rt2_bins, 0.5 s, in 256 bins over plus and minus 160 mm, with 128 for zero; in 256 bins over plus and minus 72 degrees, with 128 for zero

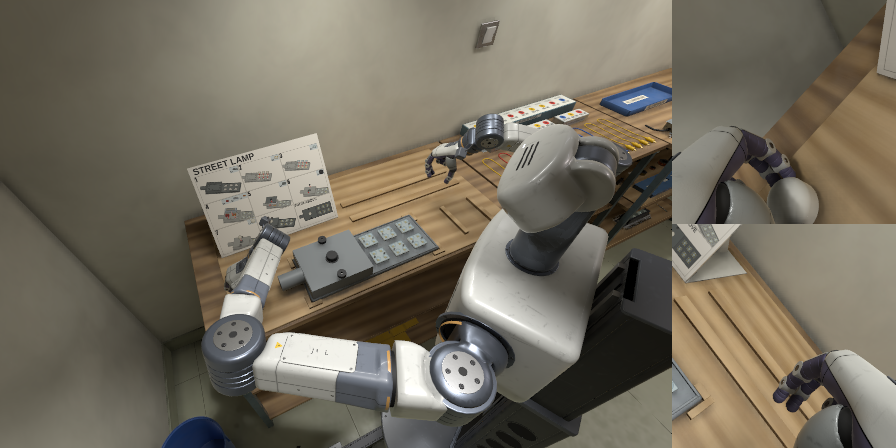R 352 -408 180, 0 0 -100, 99 -15 0, 42, tips 15 18 124, 24 75 126, 6 75 125, -10 40 66, -21 39 60. L 636 205 51, 0 0 -100, -69 -73 0, 37, tips 15 -20 124, 23 -72 126, 6 -72 125, -10 -41 57, -21 -40 52. Base. Camera 97 454 854, 43 -54 -72, -80 -60 -4

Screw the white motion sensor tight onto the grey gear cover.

0 128 128 128 128 128 128 143 128 128 128 128 128 128 128 128 128 128 128 128 128 128 128 75 49 170 128 128 128 195 128 128 128 128 128 128 128 128 128 128 127 128 128 127 127 128 128 128
